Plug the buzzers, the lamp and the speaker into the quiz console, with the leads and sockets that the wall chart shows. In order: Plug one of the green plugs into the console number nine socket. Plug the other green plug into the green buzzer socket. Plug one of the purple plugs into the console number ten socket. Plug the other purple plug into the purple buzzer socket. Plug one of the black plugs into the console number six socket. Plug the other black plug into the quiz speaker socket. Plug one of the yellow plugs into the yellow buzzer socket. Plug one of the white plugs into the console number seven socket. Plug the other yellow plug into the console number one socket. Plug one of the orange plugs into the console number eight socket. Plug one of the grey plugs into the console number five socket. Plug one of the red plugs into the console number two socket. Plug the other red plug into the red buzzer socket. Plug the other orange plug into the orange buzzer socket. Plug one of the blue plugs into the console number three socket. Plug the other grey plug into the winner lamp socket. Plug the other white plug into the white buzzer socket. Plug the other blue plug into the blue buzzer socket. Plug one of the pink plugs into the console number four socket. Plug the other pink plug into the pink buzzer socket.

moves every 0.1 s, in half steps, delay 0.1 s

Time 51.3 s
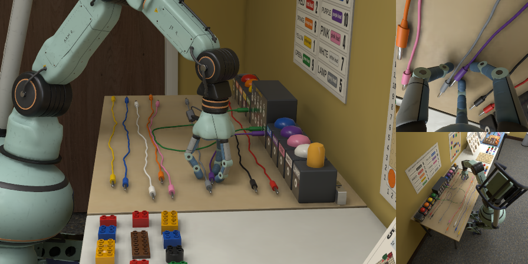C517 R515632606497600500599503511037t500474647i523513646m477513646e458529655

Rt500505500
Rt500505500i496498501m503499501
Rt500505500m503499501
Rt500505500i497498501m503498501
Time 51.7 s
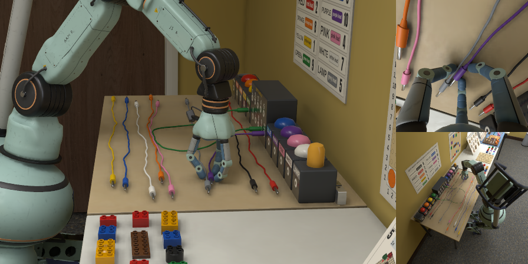C517 R515632606497600501599503511027t500480647i519510646m480511646e458529655

Rt500505500i496498500m504498500
Rt500506500i499500500m501500500
Rt500507499m500501500
Rt500508499m499500500
Rt500508499
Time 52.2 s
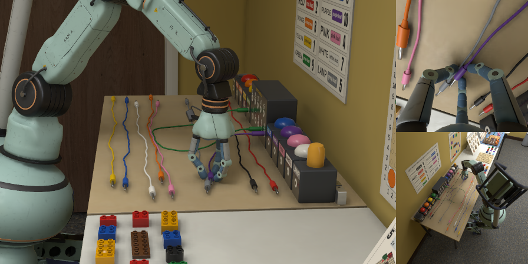C517 R515631606497600501599503511023t500484648i517511647m482512647e458529655

Rt500508496i493495497m506495497
Rt500520489i478486487m522486488
Rt500530480i466478474m534479475
Rt500533477i465477470m533479472
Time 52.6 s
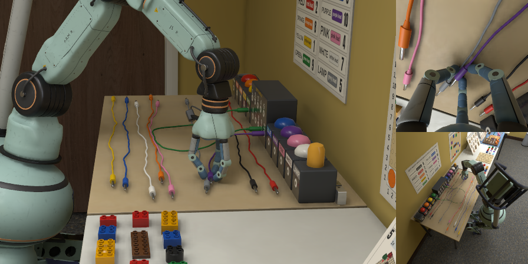C517 R515632605496600500599504511018t500486647i515511646m485510645e458530655

Ri469478472m526480476
Rm521481479
hold
hold
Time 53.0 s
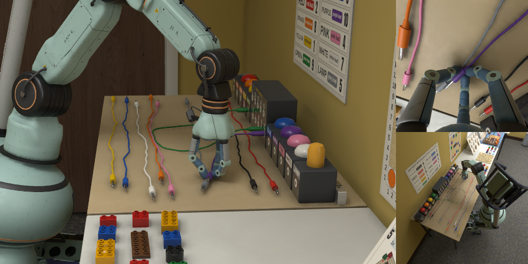C517 R515632605496600500599504511009t500488647i510511644m496509641e459530655

R506492506
R508478509501498499500
R510470510501488499500t500529480i473479476m519482482
R508470509501478499500t500524486i479482484m513485489
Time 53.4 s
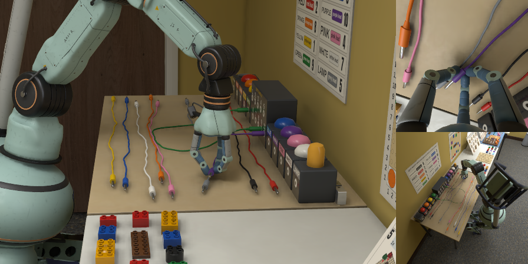C517 R516630607496600501599503512009t500488647i510511644m497509641e458529656

R508474511501470499500i479483484m512486489
R508476514501466499500
R508476514501464499500t500524486
R508478514501462499500
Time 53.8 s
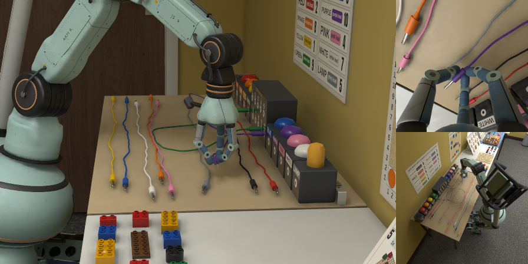C517 R518623609498600501594502535009t500487647i510511645m496509641e456528658

R511480517501462499500
R512480519501464499500
R512482519500464500500
R511484520499464499500
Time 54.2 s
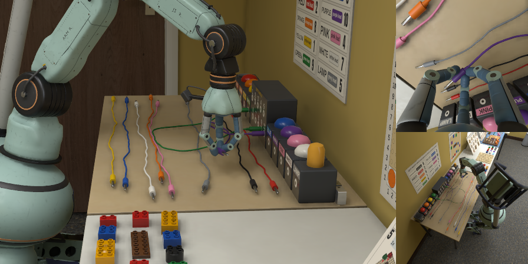C517 R520619613498600501580501560009t500487647i510511645m496509641e455526660

R511488523500464497500
R511490523501464499500
R514492523501464499500
R514496523501464499500
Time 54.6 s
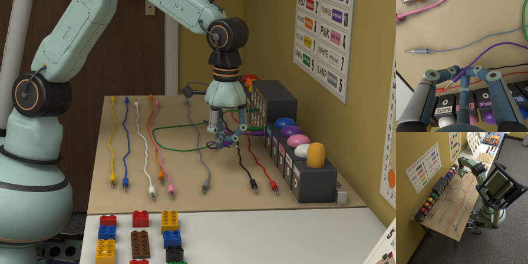C517 R523616618499600501561500580009t500487647i510511645m496509641e455525662

R512498524500464497500
R514498523499464499500
R516502523500462500500
R518506522501464499500
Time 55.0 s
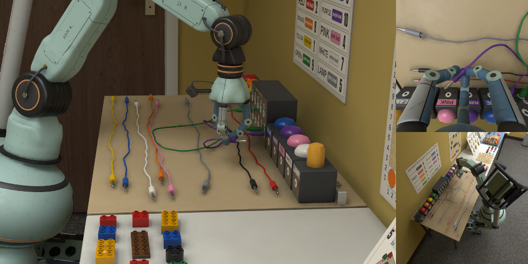C517 R526616623500600500536500593009t500487647i510511645m496509641e454525664

R518508519500464497500
R518508519499464499500
R518510516499462499500
R518512513500464497500
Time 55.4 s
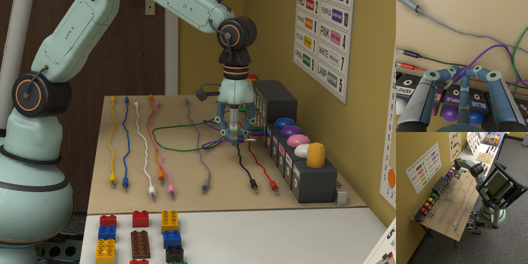C517 R529617627501600500513500599009t500487647i510511645m496509641e456526665

R520514512500464497500
R520516512499464499500
R517516509500468500500
R517516506500476500500
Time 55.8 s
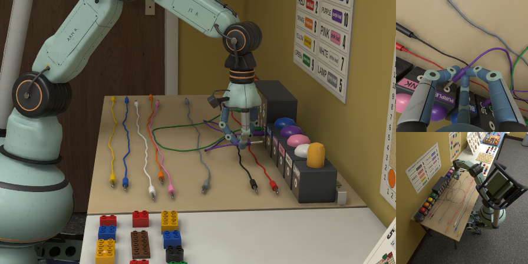C517 R534621630502600500482500598009t500487647i510511645m496509641e459528665

R517516506499486499500
R517518506
hold
hold
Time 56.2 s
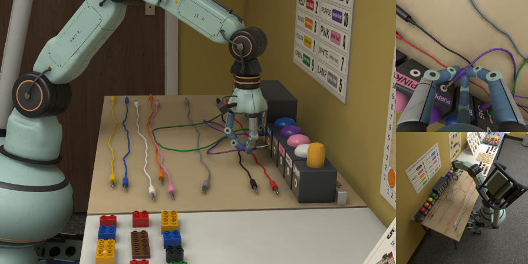C517 R537624631503600500473501596009t500487647i510511645m496509641e462530665

R500500500
hold
R503502500
R513502502501500504500
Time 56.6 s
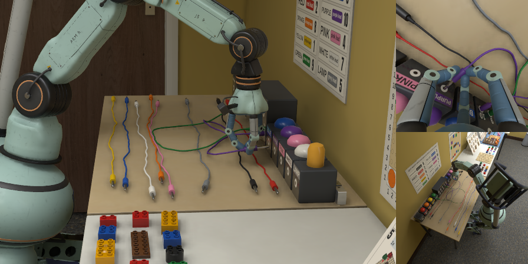C517 R537624631503600500473501596009t500487647i510511645m496509641e462531665

R523504503501500507500
R525506503
R520502503
hold
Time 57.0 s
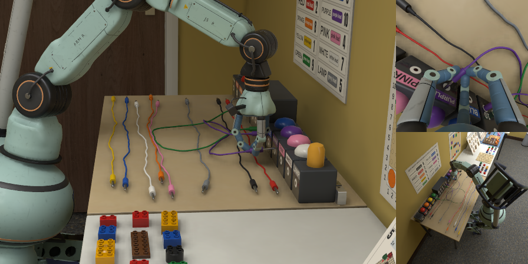C517 R541625632499600500473499596010t500487647i510511645m497510641e466534663

R508498500t500527483i475480479m515484486
Rt500529480i472478475m518482483
Rt500532478i469477472m520480480
hold
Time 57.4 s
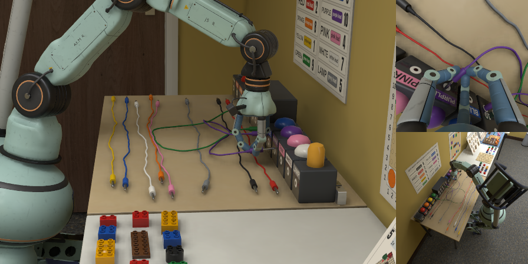C517 R541625632499600501473499596009t500488647i511511645m497510641e467535663

R503498500
R497498500
R490498498
R484500498500498500500
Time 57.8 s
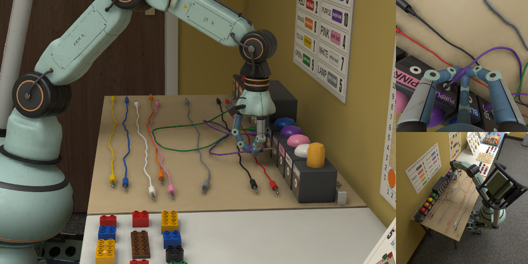C517 R541625632500600500473499596009t500488647i510511645m497509641e466534663

R489500500t500527482i476480479m515483485
Rt500524486i480482484m511486490
hold
Rt500524485
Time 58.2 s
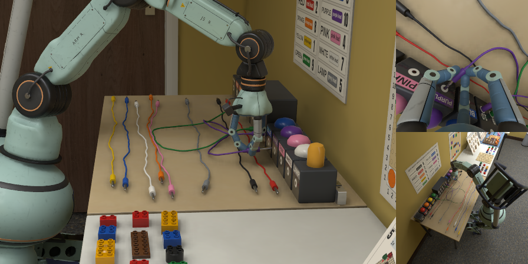C517 R539625631500600500473499596009t500487647i510511645m497509641e465533664

hold
R504498499500502500500
R510498499
R514498500
R516500502
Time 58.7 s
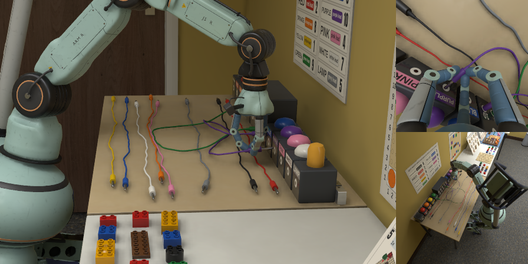C517 R540625631499600500473499596009t500487647i510511645m497509641e465533663

R510500502
R507500502499500499500t500526484i477481481m513485488
Rt500528481i474479477m516483485
Rt500531478i471478473m518481481
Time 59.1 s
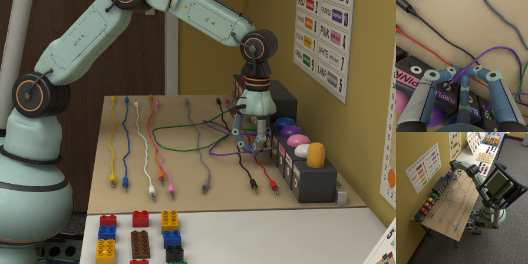C517 R541625632499600500473500596009t500487647i510511645m497510641e466535663

R506498500t500532477i470477471m520480480
R500498500
R494498500
R489498500
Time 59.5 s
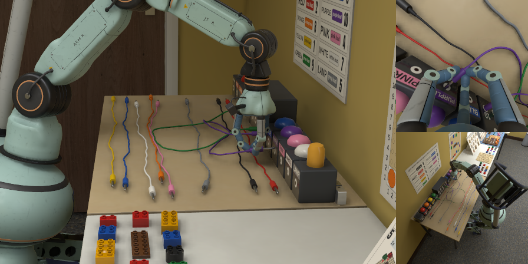C517 R541625632499600500473500596009t500488647i510511644m497509641e466534663

R484500498t500527482i476480479m515483486
R489500497t500524486i480482484m511485490
R496500498
hold
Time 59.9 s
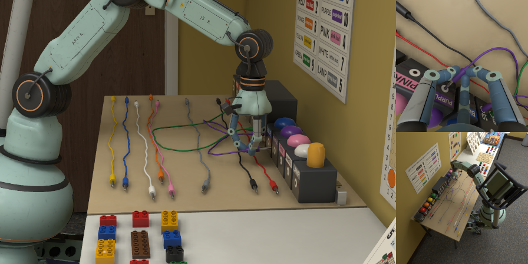C517 R539625631500600500473500596009t500487647i510511645m497509641e464533664

hold
R499500501498490521500
R499500501498484538500
R500502500499488528500t500526484i478481482m513485488
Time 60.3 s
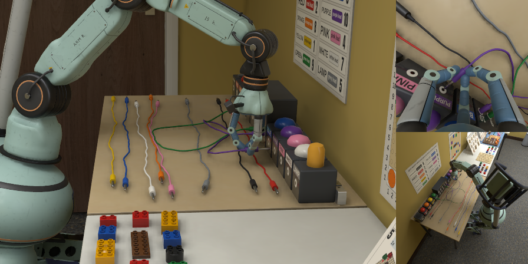C517 R538625631490599499469498595009t500487647i510511645m497509641e467535663

Rt500529481i475480478m516483485
Rt500528482i476480480m515483486
Rt500525485i480482484m511485490
hold
hold
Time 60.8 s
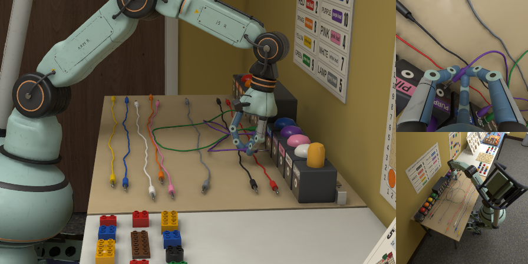C517 R538625631481598498466495594009t500487647i510511645m497509641e471539662

R510500502500500497500
R520500500500500494500
R523502500
R517500500
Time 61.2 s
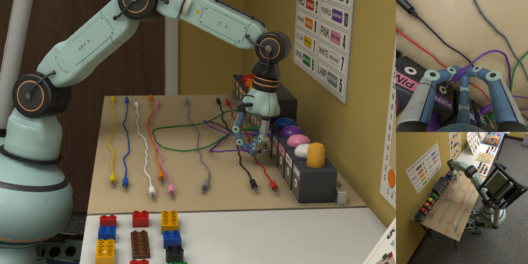C517 R540625631484599498466496594009t500487647i510511645m497509641e472540662

R510500502
hold
hold
hold
R506500500500500494500
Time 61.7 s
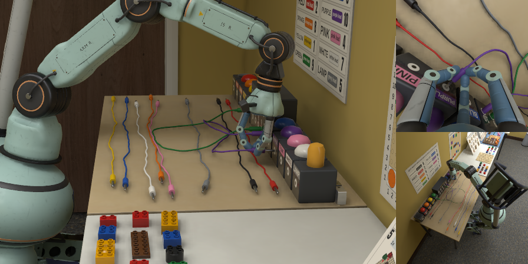C517 R542625632484599498466496594009t500487647i510511645m497509641e473542661

R513500502502500487500
R511498500502500484500
R508498500500500483500t500526483i478481482m513484488
R510498502500500483500t500529480i475479478m516482484
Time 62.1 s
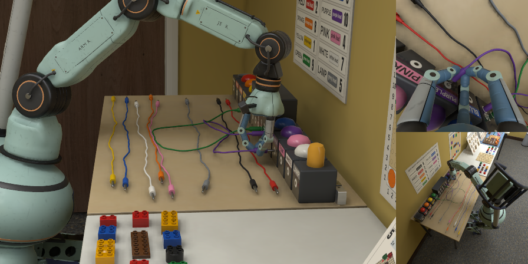C517 R544625632491600499465498594009t500487647i510511645m497509641e472540662

R513500502502500482500t500532478i472478475m519481481
R513498502502500476500t500533477i471477473m520480480
R516498502503500472500
R518496502502500470500
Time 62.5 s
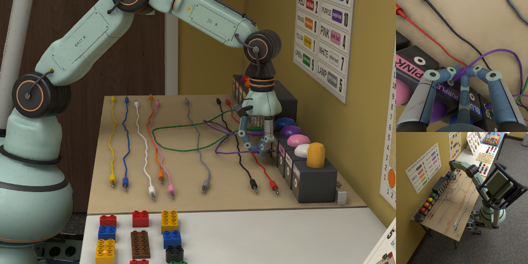C517 R546625632505600500465501594009t500487647i510511644m497509641e467535663

R521496502502500473500
R520498503502500476500t500532477i471478473m520480478
R518496502502500479500
R510496502502500484500
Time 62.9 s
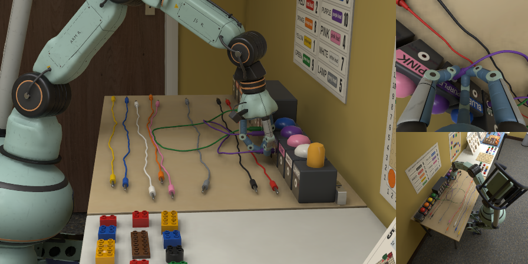C517 R548625632522597502466506594009t500487647i510511644m498509641e462531665

R500496500
R500496500
hold
hold
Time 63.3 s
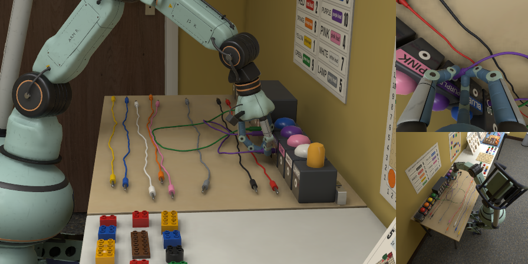C517 R548625632528596503467507594008t500487647i509510643m498509641e460529665

R501496501t500518491i484488490m511489491
R499496501499500496500t500499500i499500500m501500500
R497498503499500493500t500498500i502501500m498501500
R496498501500500492500t500496499i503502500m497502500
R496500501502500493500t500491499i508503501m491503502
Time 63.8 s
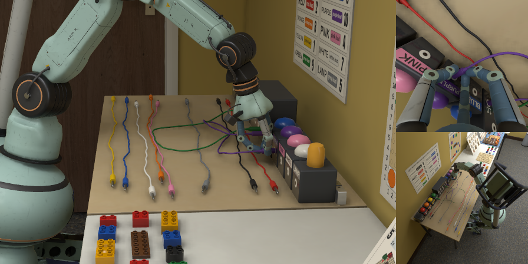C517 R548625632531595502467509594013t500484648i511511644m496510642e459528666

R491498503502500493500t500490499i509501502m488502504
R489488500t500494500i507500502m488501504
R485476495501502499500m491500503
R486474491506512503500t500501500i502499501m494500502
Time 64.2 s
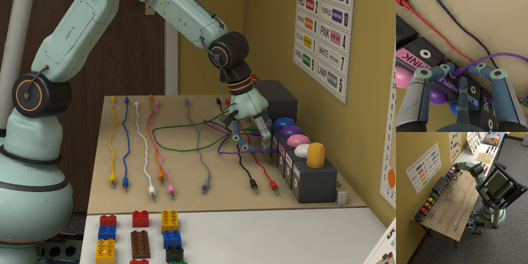C517 R546623632535594503468509594029t500475647i519513646m485512645e456526667

R489480488508522506500m496500501
R490484484510530507500
R492486480510534510500
R492488477510534510500
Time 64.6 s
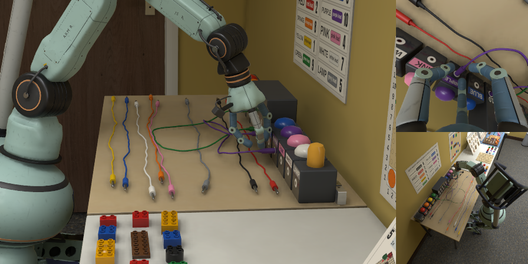C517 R543619629532595503485502599031t500476647i520512647m480512647e454525666

R493492476510534510500
R494496473510534510500
R495498472510536510500
R496500473508534509500
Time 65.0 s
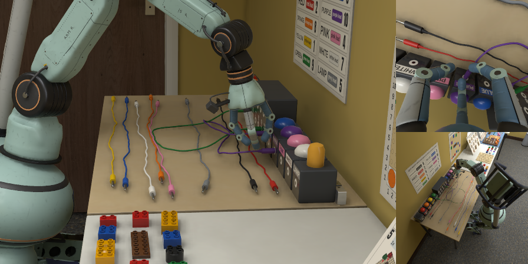C517 R541617624525597503511495599032t500476647i520512647m480512647e456526664

R496502473508534509500
R498504472505536509500
R498504472505536509500
R498504472505534509500
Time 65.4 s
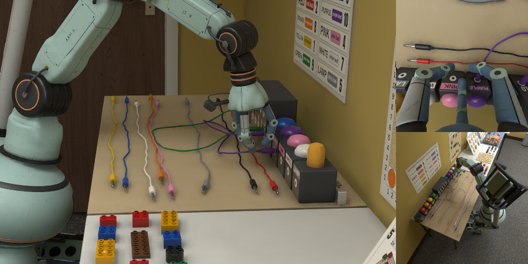C517 R541618618519598502537491592032t500476647i520512647m480512647e458528660

R498504472505534509500
R498506472505536509500
R498506472504536510500
R498506472504536510500
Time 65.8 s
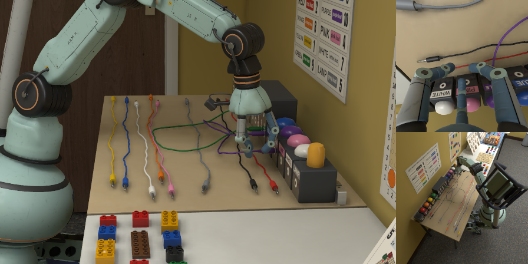C517 R540619612513599502560490579032t500476647i520512647m480512647e462532656

R498504472503536509500
R496504470503536509500
R498504472501536507500
R498506472500534508500
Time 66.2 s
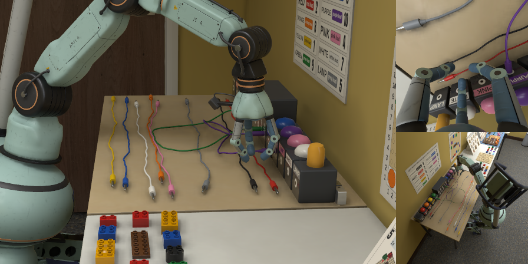C517 R539620605507600502580493559032t500476647i520512647m480512647e465536652

R496506473500534508500
R498506472500536508500
R498506472500536508500
R498504474500530508500
